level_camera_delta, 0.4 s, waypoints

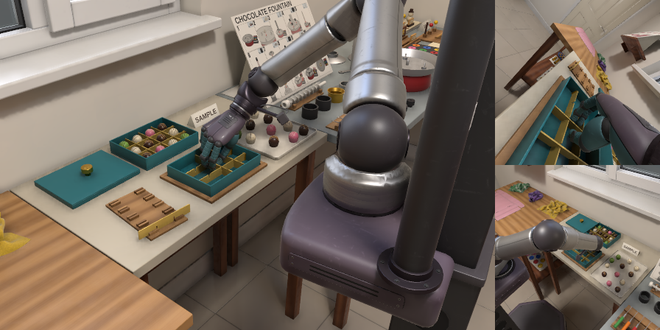R -71 645 1058, -29 96 6, -61 -14 -78, 13, tips 15 33 124, 24 61 125, 6 61 125, -10 40 65, -21 38 57. Camera 1430, 1 52 85, 100 -2 0

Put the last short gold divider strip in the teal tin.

R493451483500514500500t500500500i500500500m500500500r500500501l500501501
